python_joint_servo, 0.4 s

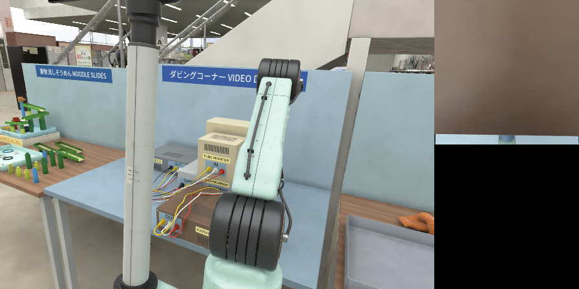R joints -8 36 121 7 16 32, 390 71 21, 1 5 -100, 86 -51 -2, 24, tips 0 -19 132, 13 14 132, -18 11 133. Torso joints 295. Base. Camera -411 -118 622, 87 40 -29, 43 -90 4
arm.servo_j([-0.146, 0.626, 2.120, 0.117, 0.272, 0.566])
arm.gripper.move(0.024)
arm.move_thumb(0.000, -0.019, 0.132)
arm.move_index(0.013, 0.014, 0.132)
arm.move_middle(-0.018, 0.011, 0.133)
torso.move(0.295)
base.move(0.000, 0.000, 0.000)

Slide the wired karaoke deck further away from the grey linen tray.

arm.servo_j([-0.194, 0.635, 2.088, -0.028, 0.305, 0.738])
arm.gripper.move(0.032)
arm.move_thumb(0.000, -0.023, 0.133)
arm.move_index(0.028, 0.009, 0.134)
base.move(0.000, 0.000, 0.001)
